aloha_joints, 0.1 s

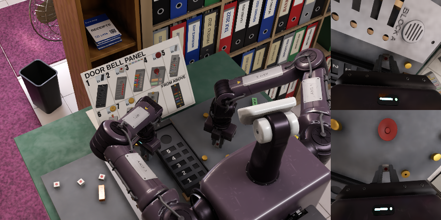R joints 96 44 -120 107 -64 -3 32, 437 -204 39, 0 0 -100, -87 -49 0, 19. L joints 97 7 -127 74 -57 16 84, 538 53 33, 0 0 -100, 97 26 0, 19. Torso joints 813. Base. Camera -305 503 1441, 54 -34 -77, -54 -84 0
[1.698, 0.129, -2.212, 1.288, -0.994, 0.286, 1.465, 0.17, 1.682, 0.776, -2.091, 1.871, -1.122, -0.059, 0.553, 0.17, 0.813, 0.000, 0.000, 0.000]

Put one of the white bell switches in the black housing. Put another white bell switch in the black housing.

[1.699, 0.129, -2.211, 1.289, -0.993, 0.285, 1.466, 0.00, 1.724, 0.790, -2.055, 1.917, -1.180, -0.029, 0.614, 0.00, 0.813, 0.000, 0.000, 0.000]
